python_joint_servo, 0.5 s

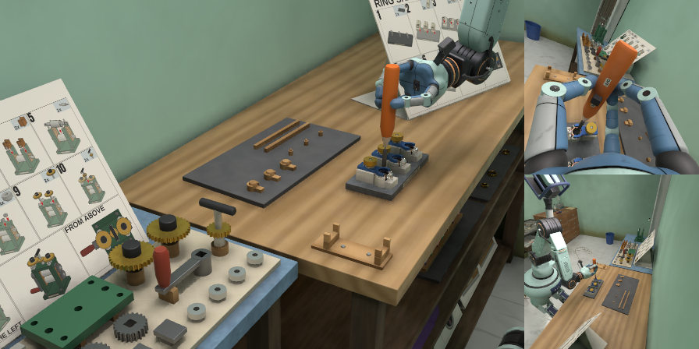R joints 21 26 134 90 90 -78, 376 111 183, 34 94 -7, 94 -34 -2, 12, tips 0 -31 146, 6 3 143, -4 3 145. Torso joints 225. Base. Camera -14 1125 584, 48 -75 -46, -85 -53 -2
arm.servo_j([0.361, 0.454, 2.339, 1.563, 1.564, -1.368])
arm.gripper.move(0.012)
arm.move_thumb(0.000, -0.031, 0.146)
arm.move_index(0.006, 0.003, 0.143)
arm.move_middle(-0.004, 0.003, 0.145)
torso.move(0.225)
base.move(0.000, 0.000, 0.000)

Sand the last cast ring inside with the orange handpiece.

arm.servo_j([0.357, 0.510, 2.320, 1.559, 1.561, -1.309])
arm.gripper.move(0.026)
arm.move_thumb(0.000, 0.002, 0.129)
arm.move_index(-0.025, -0.015, 0.113)
arm.move_middle(0.029, -0.016, 0.110)
